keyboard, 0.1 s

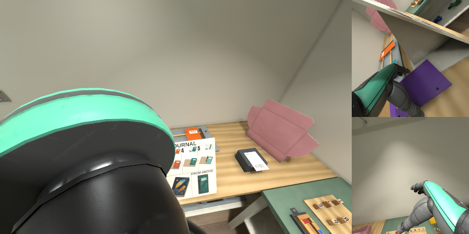R 546 -26 -248, 34 60 73, 94 -24 -24, 96, tips 15 -12 123, 21 106 124, 4 106 125, -13 107 122, -28 104 102. L -243 657 366, -2 100 10, -97 1 -23, 96, tips 15 17 121, 21 -106 124, 4 -110 124, -12 -111 120, -27 -104 102. Base. Head 58 38. Camera 695, 0 62 79, 100 0 0

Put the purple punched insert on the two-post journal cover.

L> d1 f1 s1 q1
